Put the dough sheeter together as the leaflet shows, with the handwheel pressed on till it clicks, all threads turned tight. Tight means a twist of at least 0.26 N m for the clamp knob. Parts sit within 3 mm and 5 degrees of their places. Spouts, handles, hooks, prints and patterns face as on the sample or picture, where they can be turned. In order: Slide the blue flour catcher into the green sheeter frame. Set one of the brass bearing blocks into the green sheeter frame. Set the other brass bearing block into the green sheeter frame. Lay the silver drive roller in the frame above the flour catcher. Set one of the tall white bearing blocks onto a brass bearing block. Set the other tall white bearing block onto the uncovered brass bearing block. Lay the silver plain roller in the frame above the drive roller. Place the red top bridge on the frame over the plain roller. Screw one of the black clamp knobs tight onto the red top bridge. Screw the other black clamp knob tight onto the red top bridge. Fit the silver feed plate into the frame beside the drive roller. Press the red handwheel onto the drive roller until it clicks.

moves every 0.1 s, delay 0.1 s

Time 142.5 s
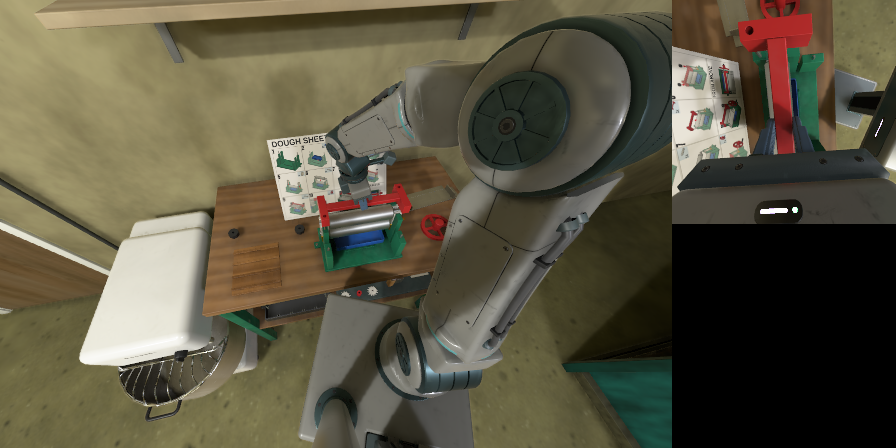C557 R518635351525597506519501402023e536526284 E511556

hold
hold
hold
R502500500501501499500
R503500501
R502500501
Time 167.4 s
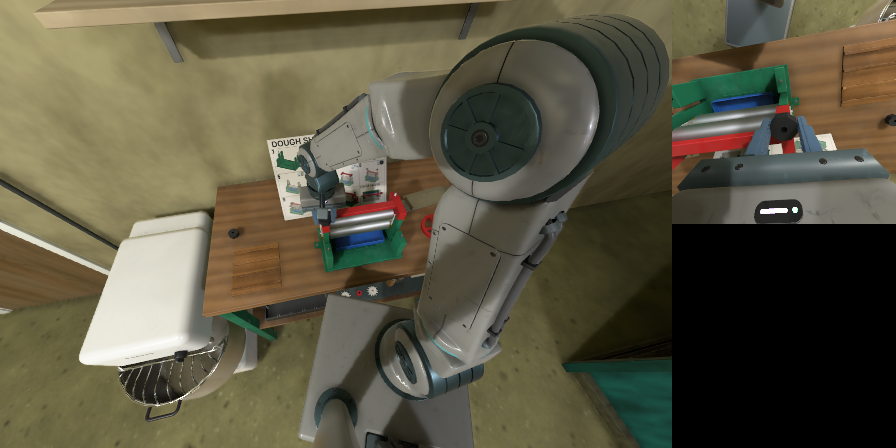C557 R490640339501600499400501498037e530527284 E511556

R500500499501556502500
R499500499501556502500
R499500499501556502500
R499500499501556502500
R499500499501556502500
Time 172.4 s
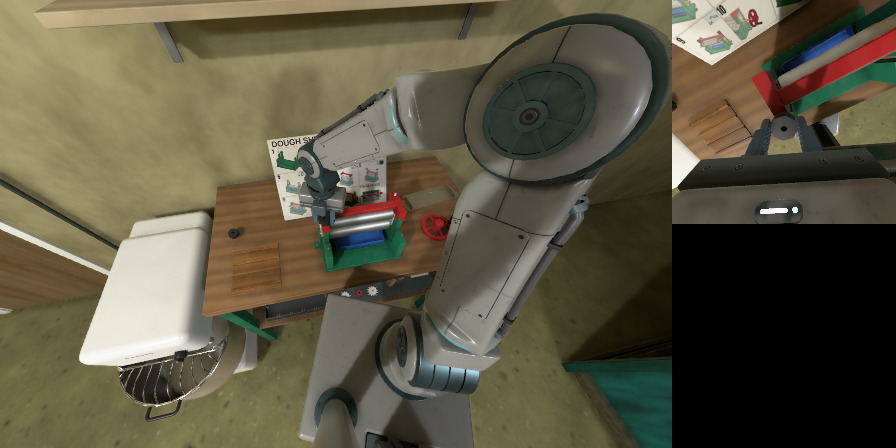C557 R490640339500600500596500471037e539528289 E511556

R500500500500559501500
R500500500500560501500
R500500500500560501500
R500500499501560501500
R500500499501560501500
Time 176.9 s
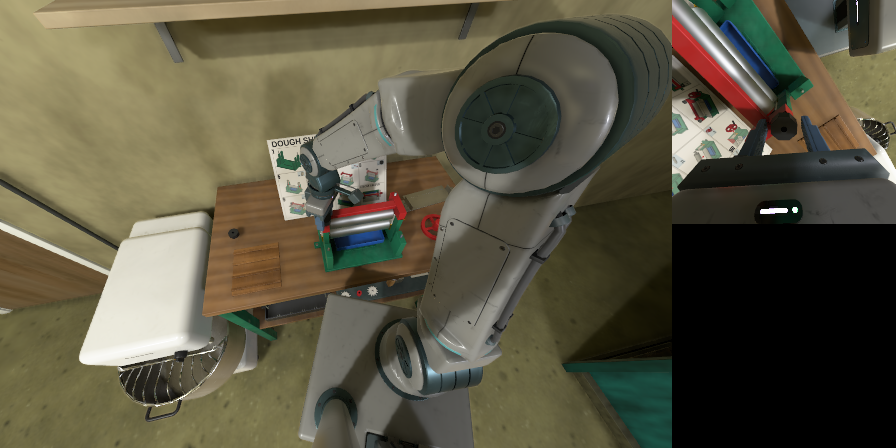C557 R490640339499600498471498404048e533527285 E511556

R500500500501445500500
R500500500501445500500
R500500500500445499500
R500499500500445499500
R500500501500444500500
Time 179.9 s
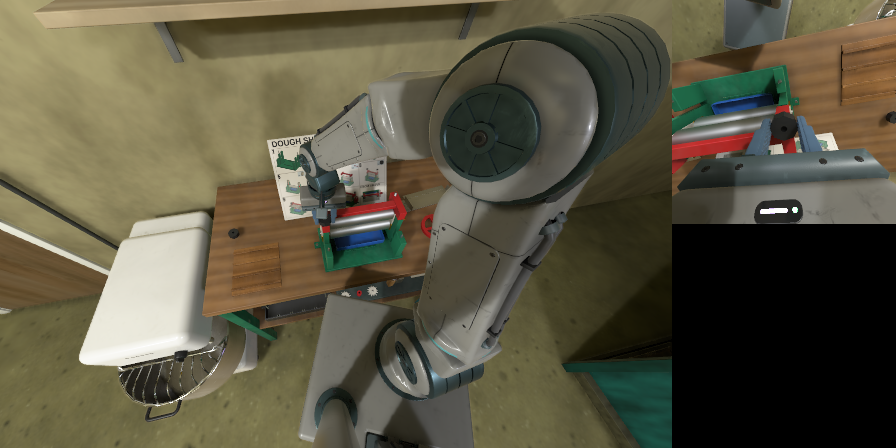C557 R490640339500600499400500501036e530527284 E511556

R501500499500555501500
R501500499501555501500
R501500499501555501500
R501500499501556501500
R501500499501556501500
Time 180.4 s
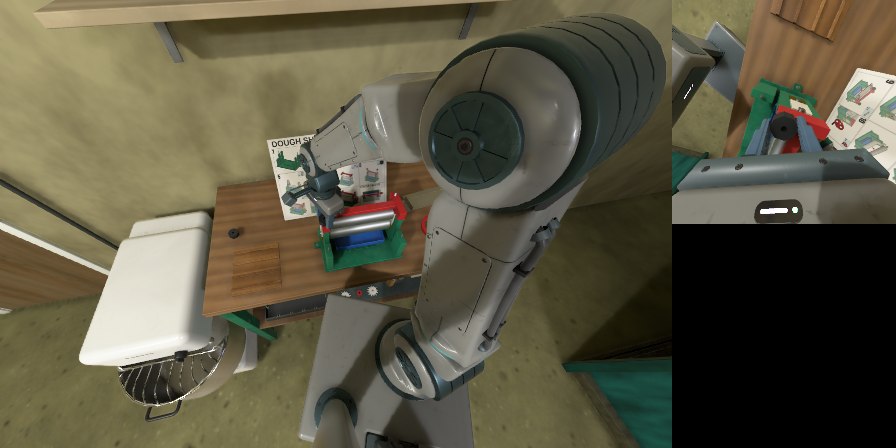C557 R490640339500600499449501586036e528527282 E511556

R501500499501555501500
R501500500501555500500
R501500500501554500500
R501500500501548500500
R501500500501538500500
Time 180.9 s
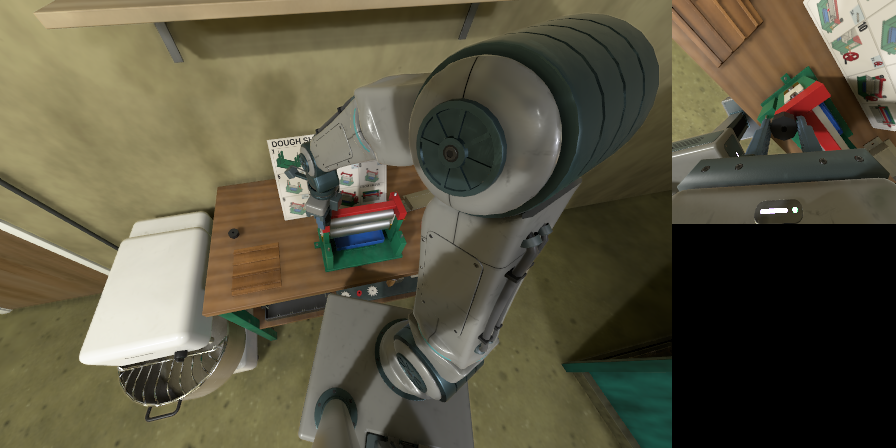C557 R490641339500600499546501589036e526527281 E511556

R501500500501522500500
hold
hold
hold
R501500500501485500512
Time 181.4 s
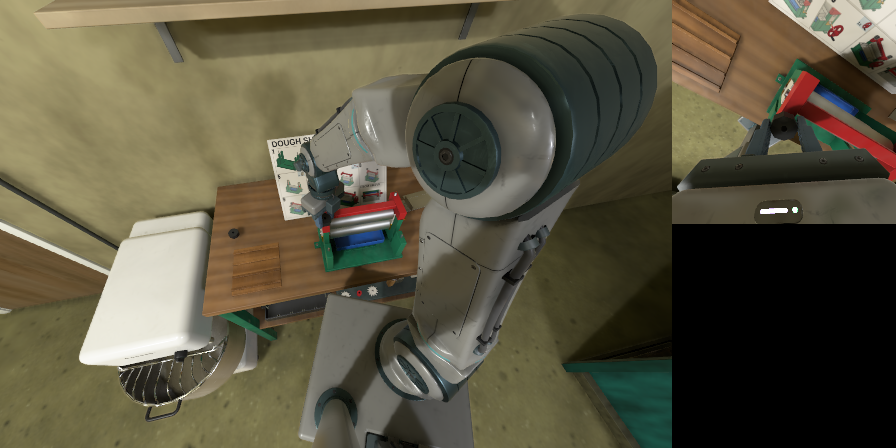C557 R490641339500600499569501573036e525527280 E511556

R501500500501468500500
R500500500501455500500
R499500500501448500500
R499500500500446500500
R500499499500445500500
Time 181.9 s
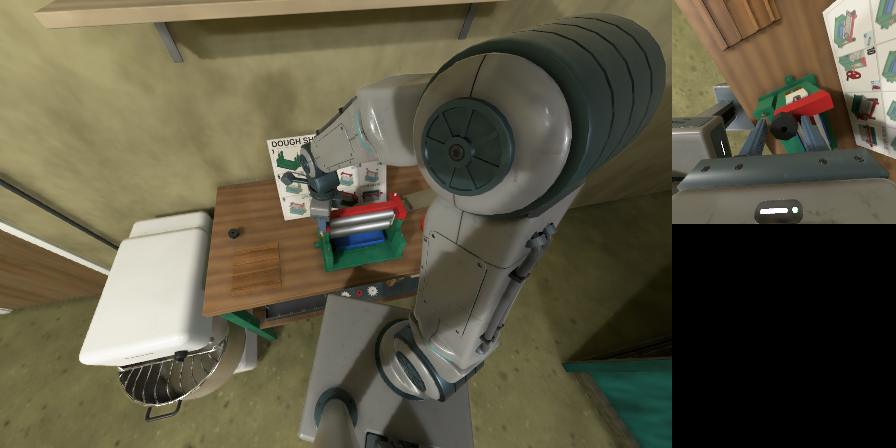C557 R490641339499600500505500600048e526526281 E511556

R500500500500445500500
R500500500500445500500
R500500500500444500500
R501500500500444500500
R501500499500445500500
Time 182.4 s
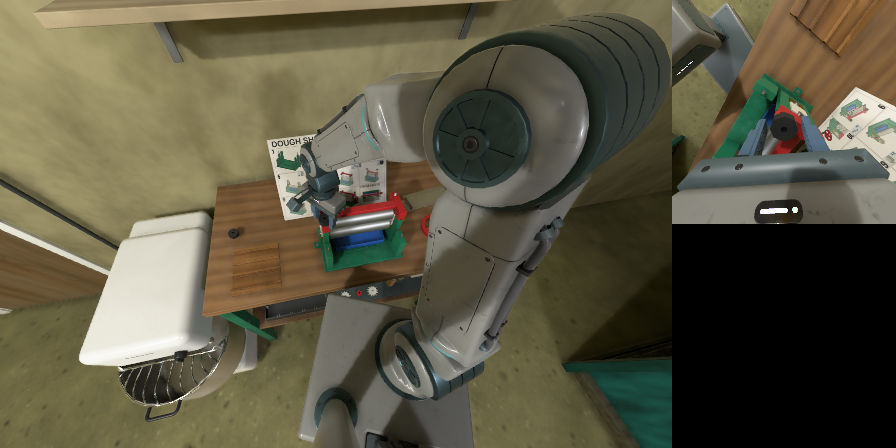C557 R490640339499600499417500555048e529526282 E511556

R500500500500445500500
R500500500500445500500
R500500500500445500500
R500500500500444500500
R500500500500444500500
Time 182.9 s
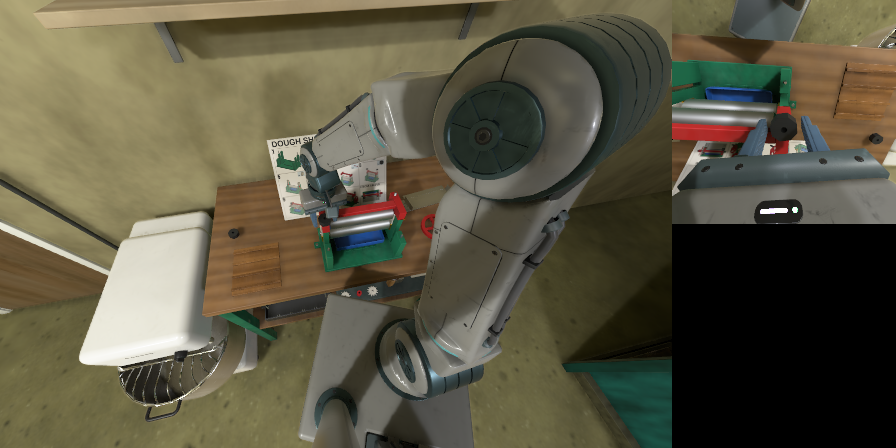C557 R490641339499600498410499457048e531527284 E511556

R500500500500445500500
R500500500500445500500
R500500500500445500500
R501500500500445500500
R501500500500445500500
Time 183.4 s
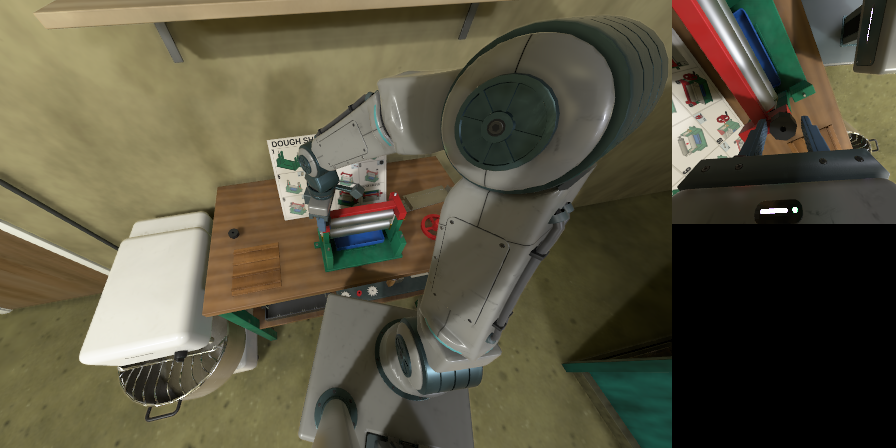C557 R490641339500600498491498400048e533527286 E511556

R500500500500445500500
R500499500500444500500
R500499500500444500500
R500500500500445500500
R500501500500446500500
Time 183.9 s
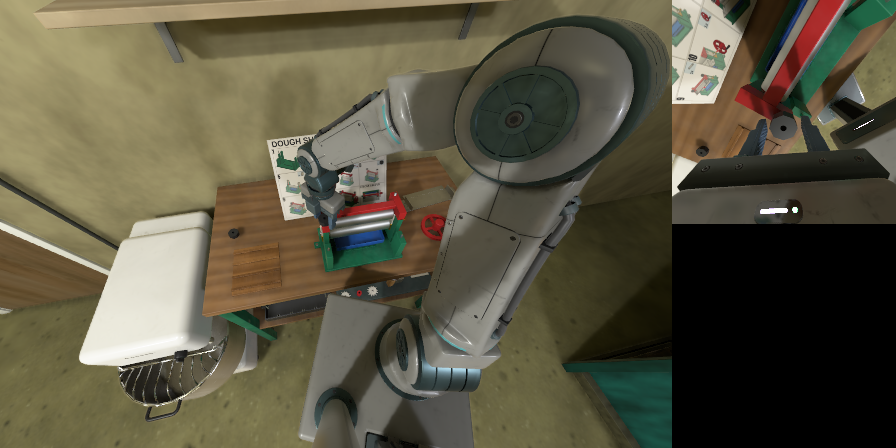C557 R490640339501600499581498441048e537528289 E511556

R500500500500453501500
R500500500500463501500
R500500500500478500500
hold
hold
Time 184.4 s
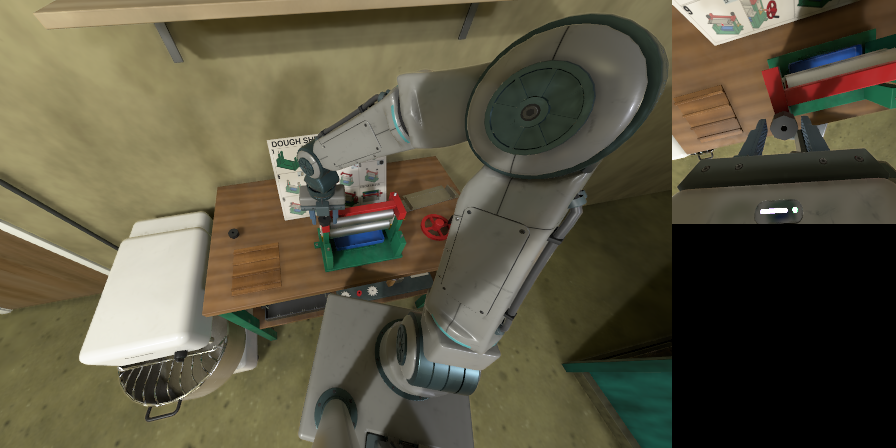C557 R490641339501600499600499504048e540528291 E511556

hold
R500500500500515500482
R500500500501531500500
R500500500501544500500
R500500500501551500500
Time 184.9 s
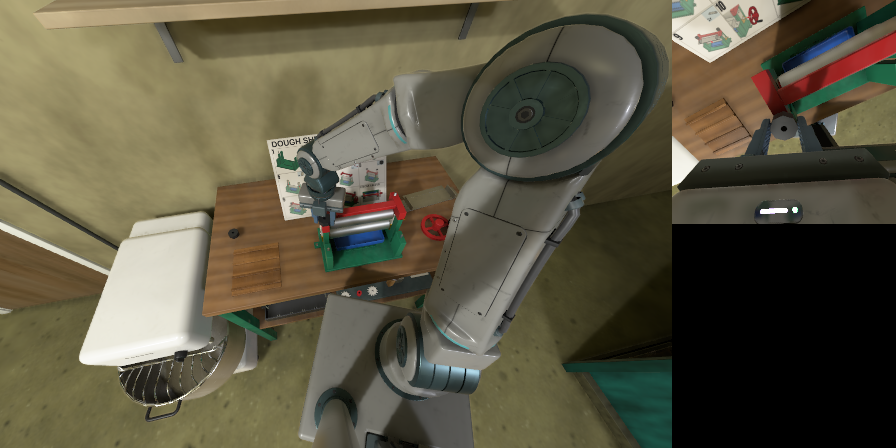C557 R490641339501600499596499474037e539528290 E511556

R500500500501555500500
R500500500501556500500
R500500500501555500500
R501500500502555500500
R501500499502555500500
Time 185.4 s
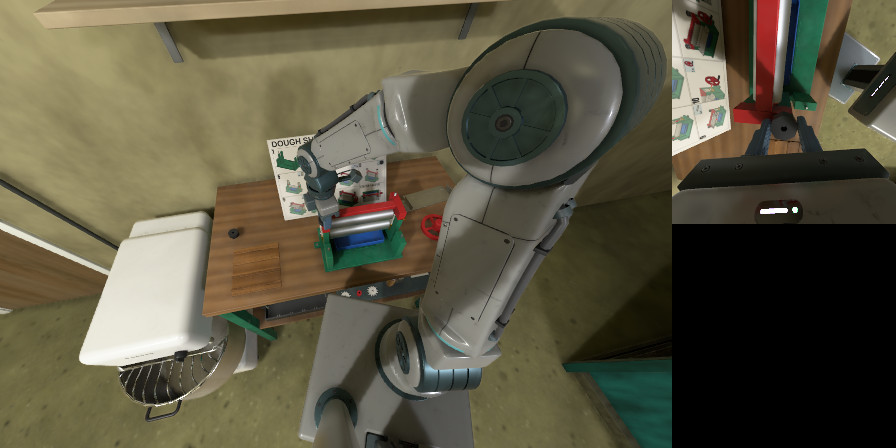C557 R490641339501600499528498404037e535528288 E511556

R501500499502555499500
R501500499502555499500
R501500499502556499500
R501500499502555499500
R501500499502555498500
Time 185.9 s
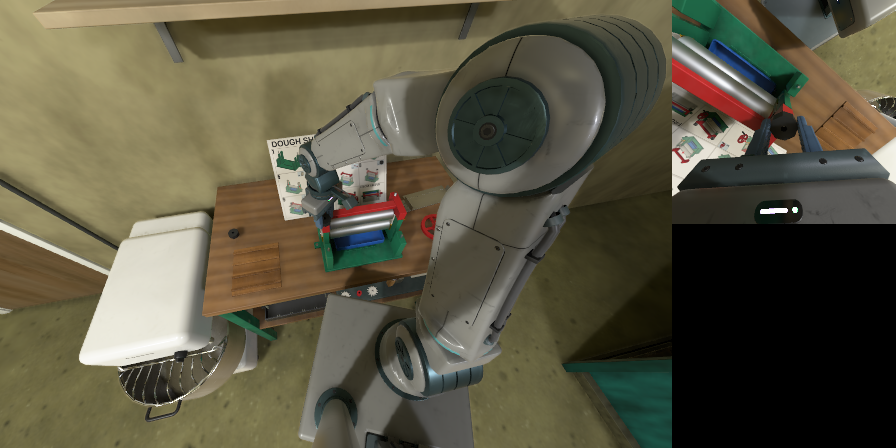C557 R490641339500600498432499427037e532527285 E511556

R501500499501555498500
R501500498501555498500
R501500498501555498500
R500500498501555498500
R500500498500555498500
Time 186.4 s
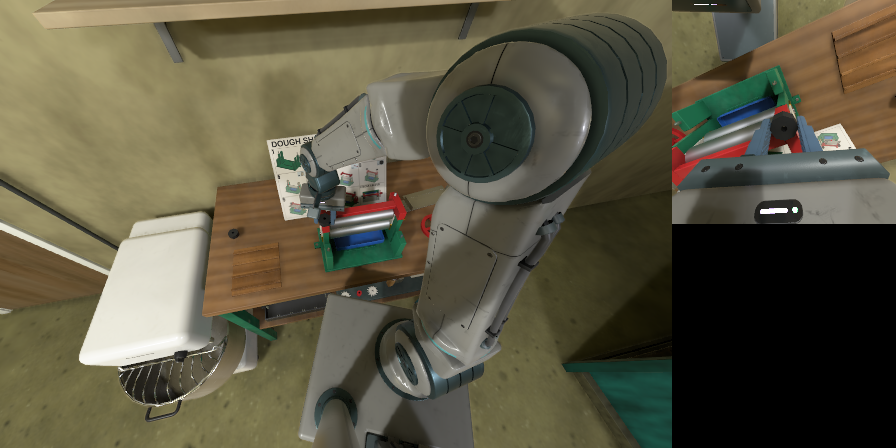C557 R490641339499600499402499521037e529527284 E511556

R500500498500555498500
R500500498500556498500
R500500500500500500500
hold
hold
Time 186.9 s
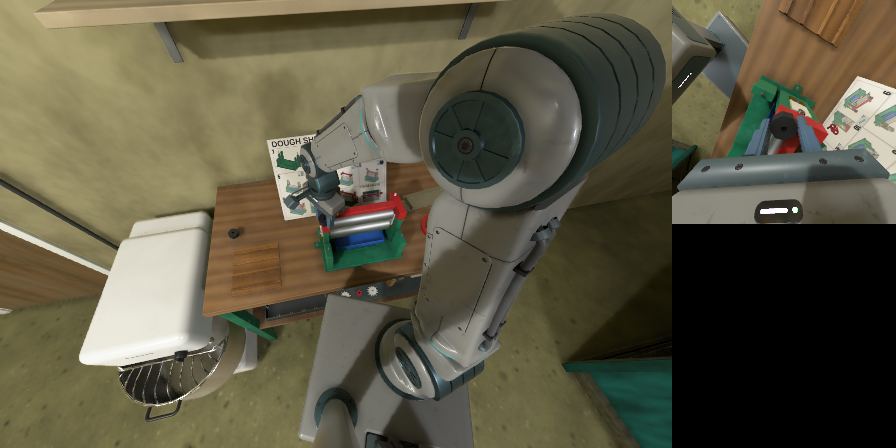C557 R490641340500600500426500568037e528527282 E511556

hold
hold
R500500500500498500511
hold
hold
hold
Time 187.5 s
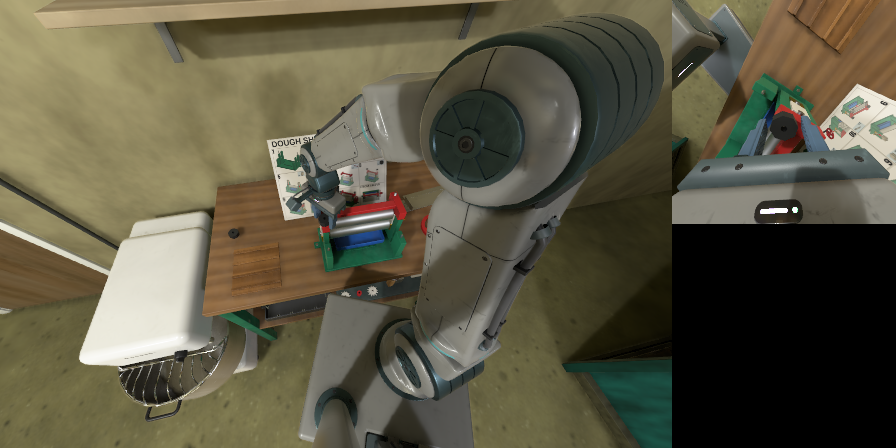C557 R490641340500600499425500566048e528527283 E511556

R500500499
hold
hold
R500498500500500500510
R500492500
